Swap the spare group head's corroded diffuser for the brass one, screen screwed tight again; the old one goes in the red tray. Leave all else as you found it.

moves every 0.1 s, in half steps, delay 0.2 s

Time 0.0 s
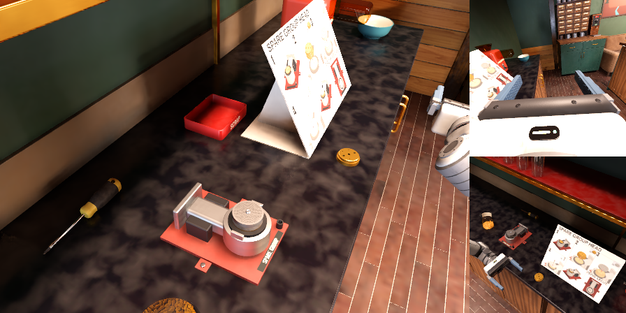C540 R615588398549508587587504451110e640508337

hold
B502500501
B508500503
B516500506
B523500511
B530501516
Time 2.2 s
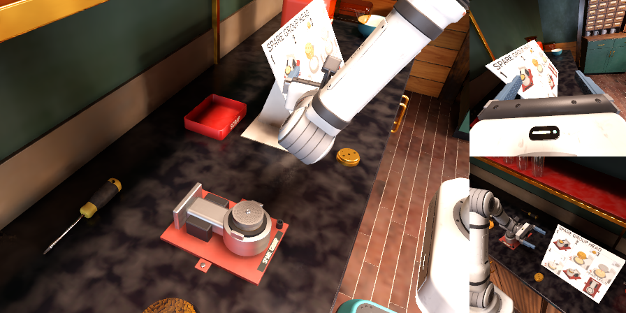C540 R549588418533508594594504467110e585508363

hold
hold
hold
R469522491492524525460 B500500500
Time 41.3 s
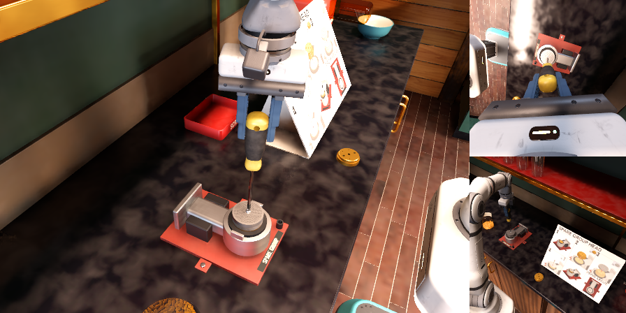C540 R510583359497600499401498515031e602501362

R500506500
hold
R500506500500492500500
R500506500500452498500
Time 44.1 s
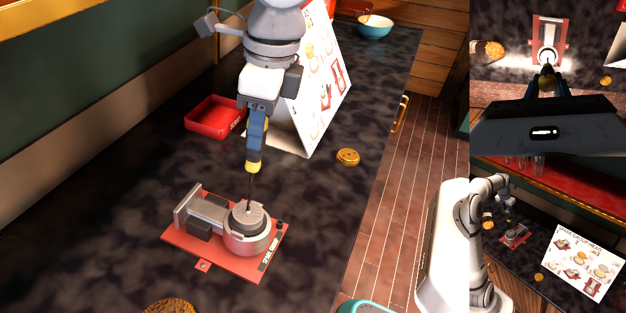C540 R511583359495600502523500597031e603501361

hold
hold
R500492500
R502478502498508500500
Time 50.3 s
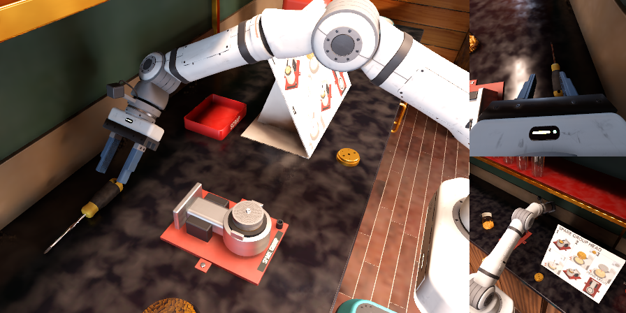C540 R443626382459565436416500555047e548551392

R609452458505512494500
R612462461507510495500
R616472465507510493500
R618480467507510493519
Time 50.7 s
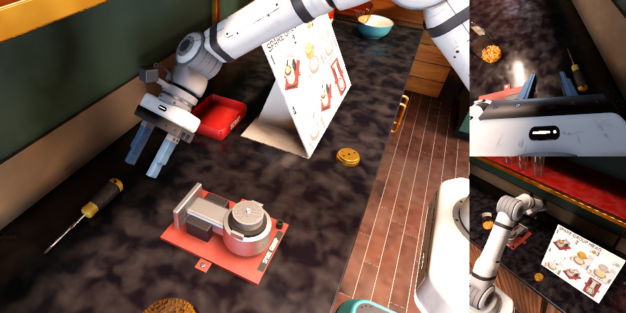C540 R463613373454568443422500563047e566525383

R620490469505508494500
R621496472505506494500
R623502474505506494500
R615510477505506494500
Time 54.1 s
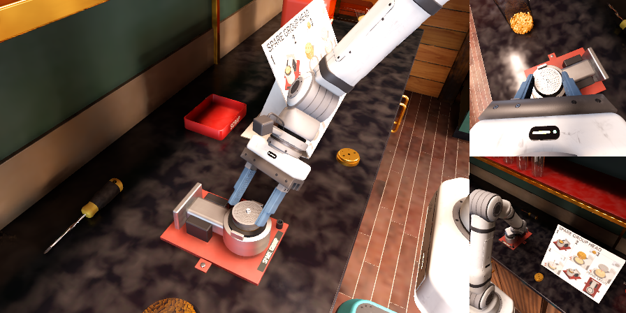C540 R509625358454577455431500572056e591506372

R500492500
hold
hold
hold
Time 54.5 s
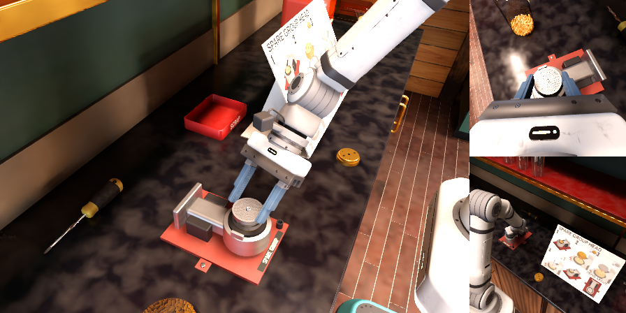C540 R509623358454576455431500572056e592505372

R502478500
R508460503
R533460515
R559478530
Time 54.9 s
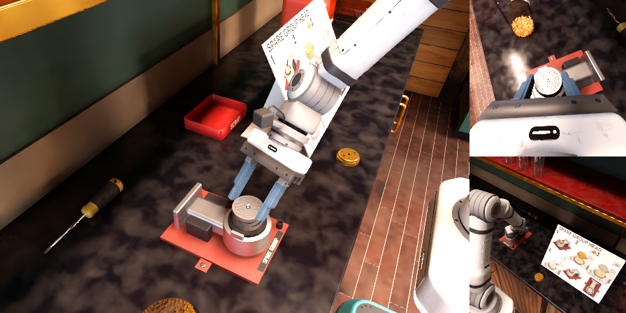C540 R509620358454576455431500572056e594505371

R579496540
R583514540
R558542528
R525564512
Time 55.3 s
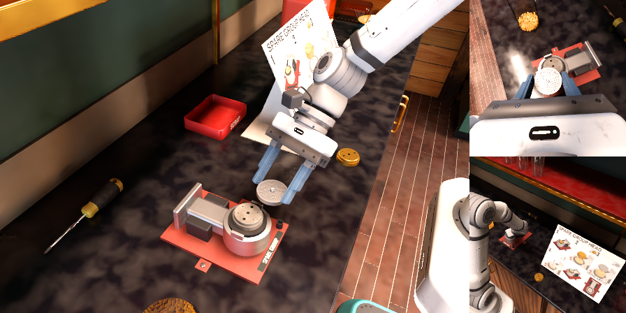C540 R522617364453576455431500572056e605501371

R502570502
R496560500
R498542498502500500500
R498526498
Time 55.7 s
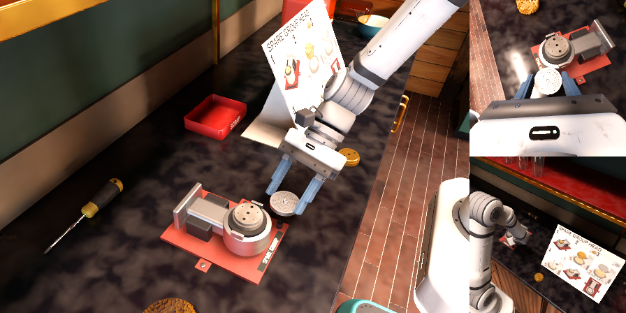C540 R527629366454576455431501572056e599503375

R498514500
R500506500
hold
hold
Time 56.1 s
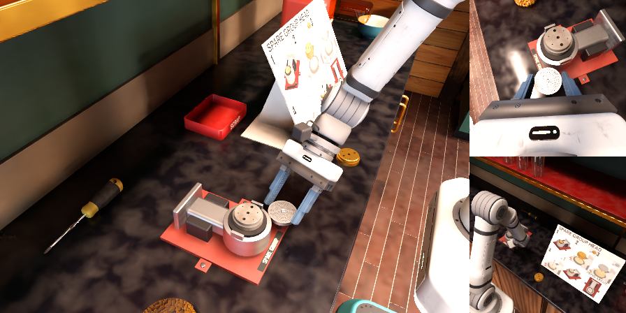C540 R526634366454577456431500572056e593506377

hold
R498504500
R496506498
R496506498
R498504500
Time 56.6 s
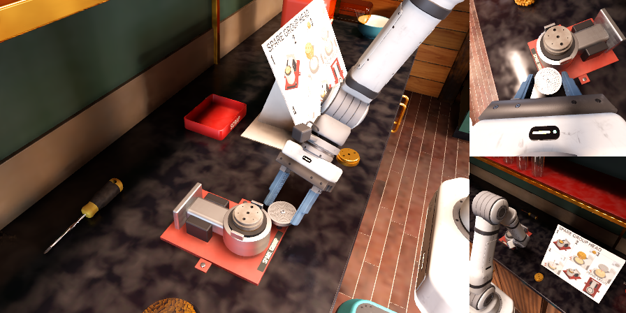C540 R526635366454577456431500572056e592506378

R500504500
R500504500
R500506500
R500508500
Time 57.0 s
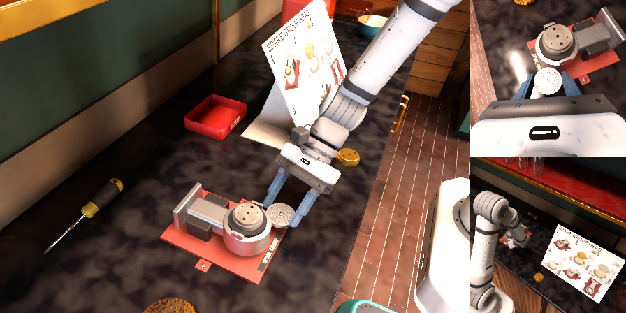C540 R526636366454577456431500572056e591507378

R500512500
R500512500
R502512500
R502510500
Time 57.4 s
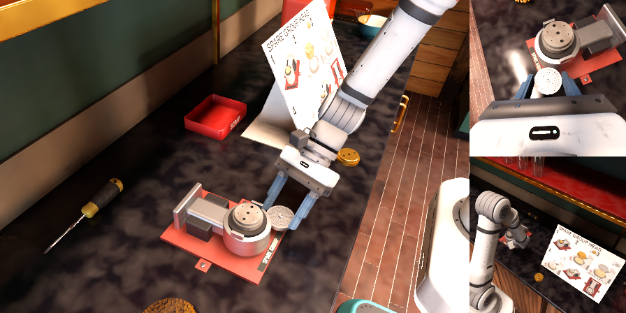C540 R526638366454577456431500572056e589508378

hold
hold
hold
R500504500
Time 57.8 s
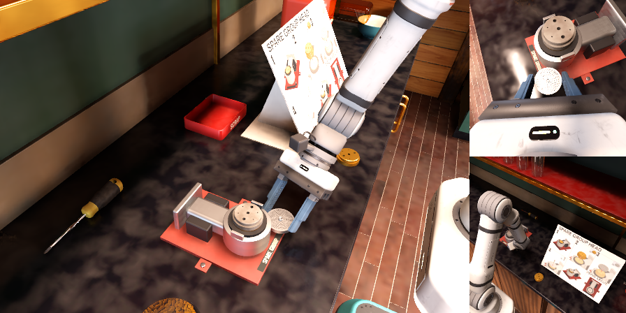C540 R526639366454577456431500572056e587509379

R500508500
R498510500
R500506500
R500504500
R500502500500500500510
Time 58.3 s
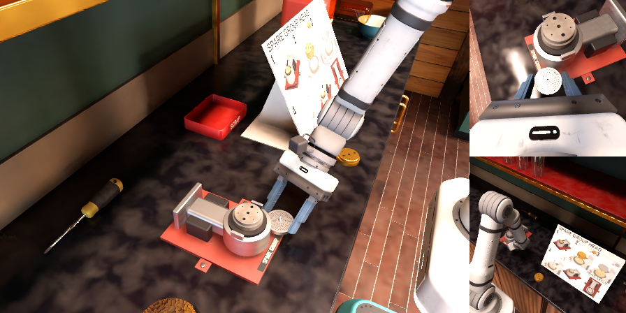C540 R526641366454577456431500572056e586509380

hold
hold
R500502500
hold
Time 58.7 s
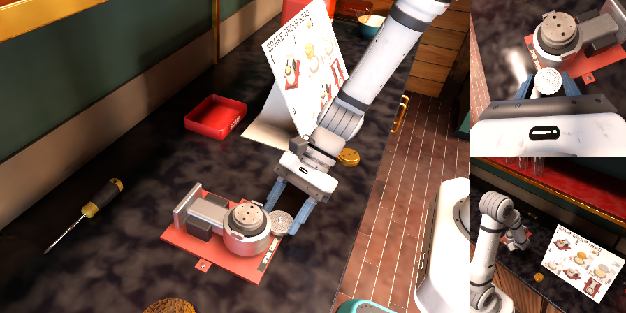C540 R526641366454577456431500572064e585510380

hold
R502478500
R502452500
R506426501
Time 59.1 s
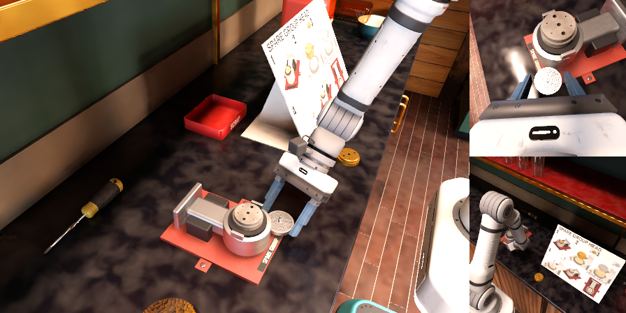C540 R526641366454577456431500572066e585510380

R502414500
R485416492498496500500
R464432482498494502500
R439464470498490502500
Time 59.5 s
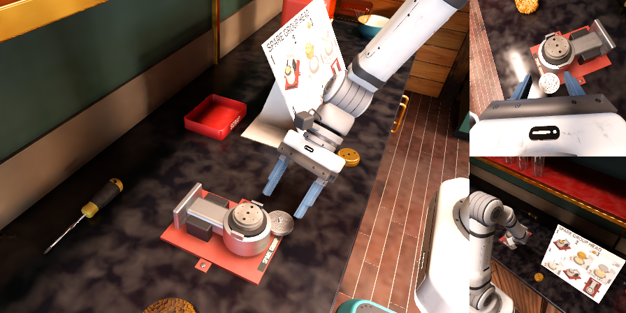C540 R526626366454577456431500572066e598503375

R425494461496488504500
R435522468496488504500
R456538480
R479534490
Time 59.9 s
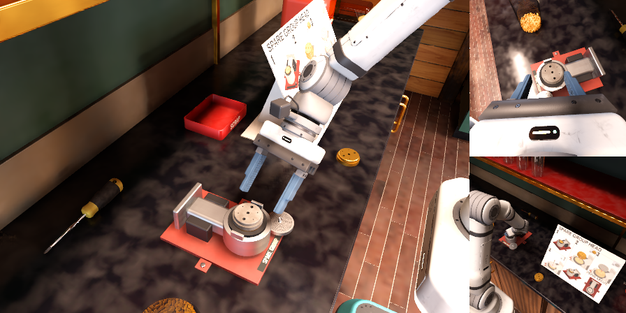C540 R512621359456575450425500566066e594505373

R494524495
R500514500
R500508502500498500500
R500504500
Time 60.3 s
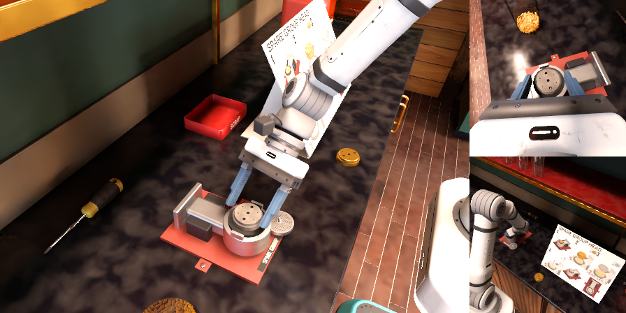C540 R509627358456574449424500565066e588508374

hold
hold
R500500500500500500460
R500500502500500500460
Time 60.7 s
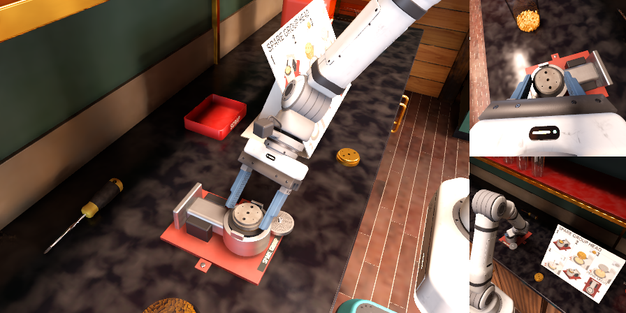C540 R509627358457574449424500565066e587508374

R500500500500500500460
R500498500500500500460
R500498500500500500490
R500498500500500500490
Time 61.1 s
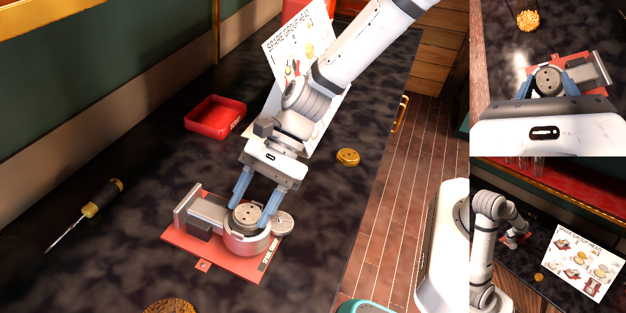C540 R509627358457574449424500565055e587508374

R500500500500500500490
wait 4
R502484500
R502468502500498500500
R499452512500488502500
R496450526500474500500
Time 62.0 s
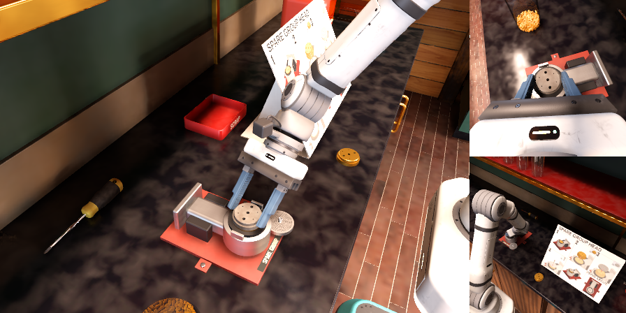C540 R509626358457574449424500565055e588508374

R493468550500448500500
R491488567500422500500
R490504579500410498500
R490508583500408498500
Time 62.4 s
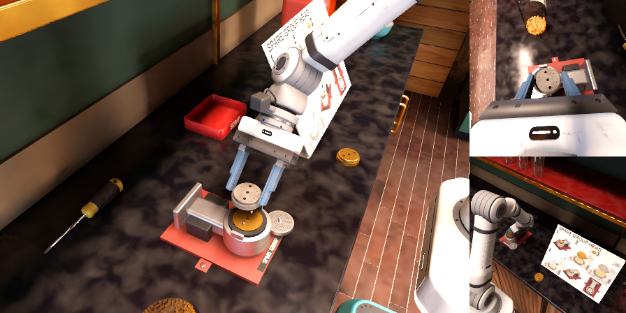C540 R508617365471574439409499542055e585510380

R492508584500408500500
R492508584500408500500
R490508583500408500500
R488508583500408500500
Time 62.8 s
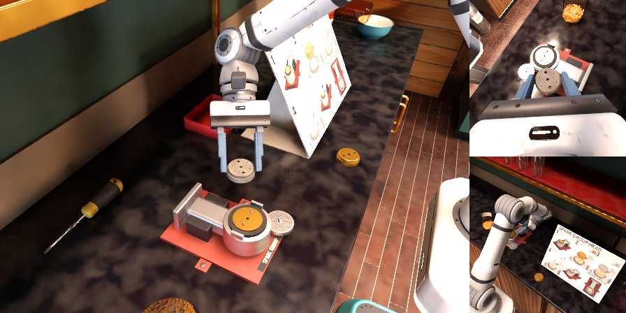C540 R506618380510574434401500485055e571522389

R488508583500408500500
R488506585500408500500
R488506585500408500500
R486506585500408500500
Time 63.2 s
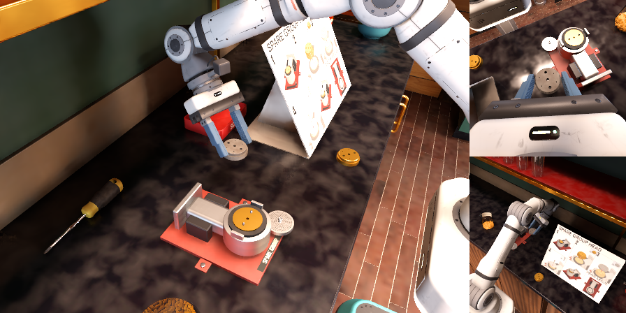C540 R504619398548574453430500428055e556540393

R486506585502406498500
R484506587502406500500
R482506587500406500500
R482506587500406500500
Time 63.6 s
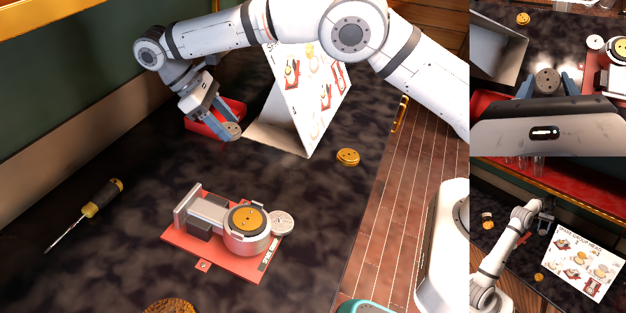C540 R502621416566574492489500401055e547552392

R480506586500406500500
R478506586500406500500
R476504586500406500500
R476506586500406500500
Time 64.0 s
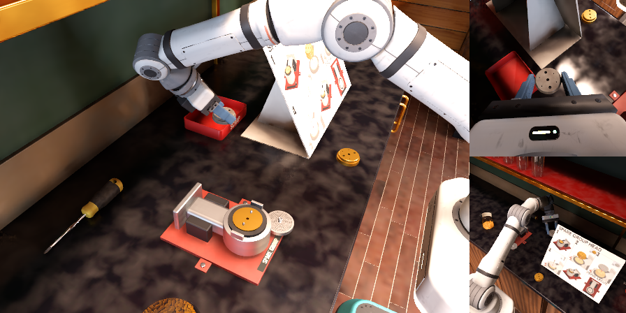C540 R498622437554574539559500419055e550545388

R476508582500406500500
R479512576500408500500
R483522553500416502500
R487532529500430502500
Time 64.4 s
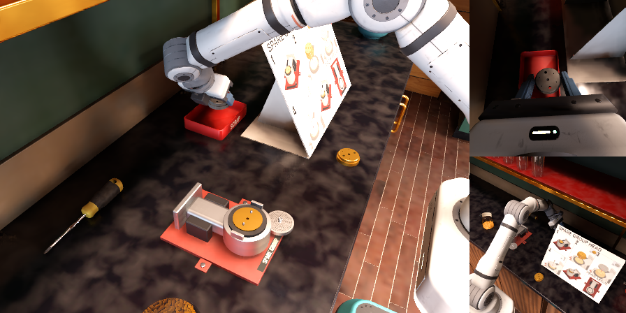C540 R494623453524574563593499464055e557536389

R493530511500450500500
R496522504498466500500
R498512502498482500500
R500504500500490500500
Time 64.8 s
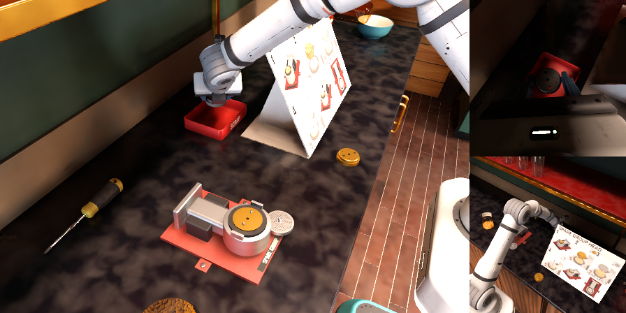C540 R491629462491574567599500513055e564529392

hold
hold
R500498500
hold
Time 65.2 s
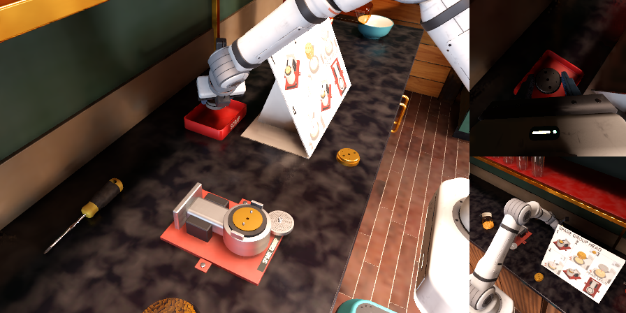C540 R491630462485574565597500522055e566528393

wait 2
R497526512
R496554522
R496564518
R497552506
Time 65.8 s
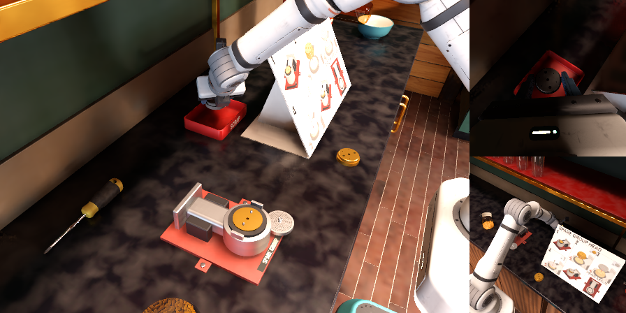C540 R491634463485574565597500522055e563532395

R500532500
R502520500
R502510500
R502506498
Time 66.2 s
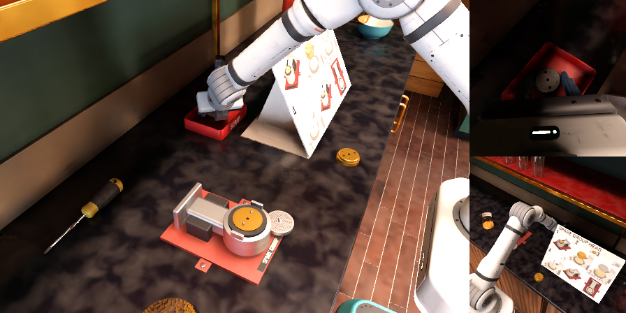C540 R490643465485574565597500522055e560536397

hold
hold
R500506500498500500510
R500506500498500500508
